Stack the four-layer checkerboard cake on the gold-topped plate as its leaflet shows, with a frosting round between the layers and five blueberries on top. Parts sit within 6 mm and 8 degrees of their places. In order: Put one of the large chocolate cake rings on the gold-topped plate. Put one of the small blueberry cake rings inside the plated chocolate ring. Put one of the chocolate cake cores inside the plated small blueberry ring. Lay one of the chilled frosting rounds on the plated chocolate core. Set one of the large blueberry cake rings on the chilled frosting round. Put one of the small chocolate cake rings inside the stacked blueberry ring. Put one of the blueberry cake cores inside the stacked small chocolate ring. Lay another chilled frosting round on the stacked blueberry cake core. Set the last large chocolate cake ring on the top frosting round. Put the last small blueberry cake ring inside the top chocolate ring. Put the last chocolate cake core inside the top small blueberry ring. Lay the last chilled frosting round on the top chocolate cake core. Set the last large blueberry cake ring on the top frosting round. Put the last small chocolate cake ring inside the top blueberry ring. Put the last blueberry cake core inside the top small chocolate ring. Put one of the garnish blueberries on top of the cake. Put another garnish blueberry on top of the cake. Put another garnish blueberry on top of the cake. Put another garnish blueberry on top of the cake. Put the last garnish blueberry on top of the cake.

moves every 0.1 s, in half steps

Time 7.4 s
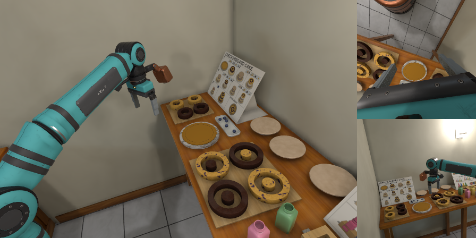C535 R449609427500600500425500566110

R500498497
E503510
E510535
E520569
E529601
E534620
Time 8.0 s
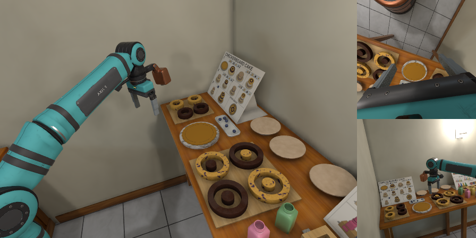C535 R449609427500600500425500566110

E535621
E529602
E520569
hold
hold
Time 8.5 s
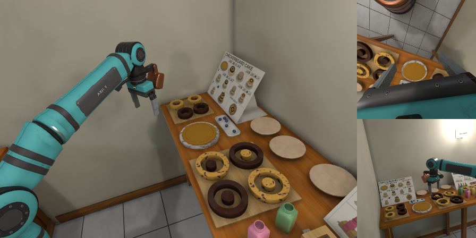C535 R449609427500600500425500566110

hold
hold
hold
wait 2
B505502500
B516507500
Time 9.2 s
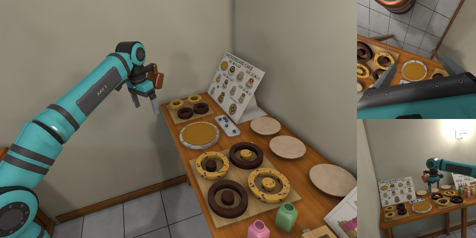C535 R449608427500600500425500566110

B529512500
B541517499
B550521499
B557524499
B560525500
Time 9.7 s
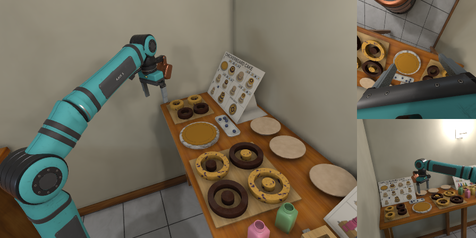C535 R458609453500600500425500566110

R497496497 B559525500
B554523500
B546520499
B536515499
B524510500
